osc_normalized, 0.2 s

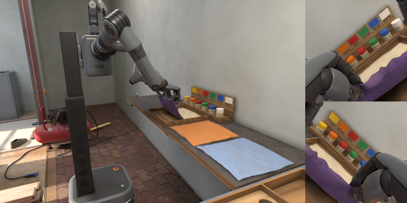R 446 -361 929, 27 0 -96, 96 13 27, 0, tips 17 40 124, 24 53 124, 6 50 126, -14 43 56. L 450 -187 926, 27 -2 -96, -96 5 -27, 0, tips 16 -37 124, 24 -53 126, 6 -51 125, -14 -43 56. Base. Camera -104 -1340 1218, 37 90 -25, 92 -39 -1

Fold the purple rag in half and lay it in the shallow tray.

[-0.062, 0.001, -0.004, 0.000, 0.000, 0.000, 1.00, 0.000, 0.000, 0.000, 0.000, 0.000, 0.000, 0.000, 0.000, 0.000, 0.000, 0.000, 0.000, -0.065, 0.004, -0.003, -0.001, 0.001, -0.007, 1.00, 0.000, 0.000, 0.000, 0.000, 0.000, 0.000, 0.000, 0.000, 0.000, 0.000, 0.000, 0.000, 0.000, 0.000, 0.000]
